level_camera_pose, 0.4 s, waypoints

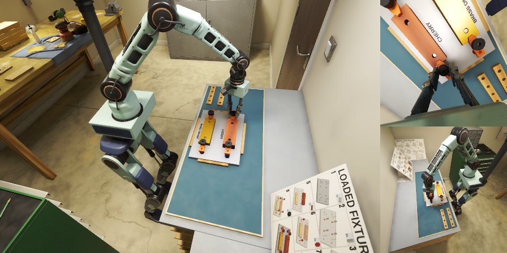R 164 697 760, -1 100 0, -80 -1 59, 30. Base. Camera 786, -6 72 69, 100 8 0
R541674440499600500420499559030 B500500500

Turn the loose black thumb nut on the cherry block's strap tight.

R541674440498600501502499600025
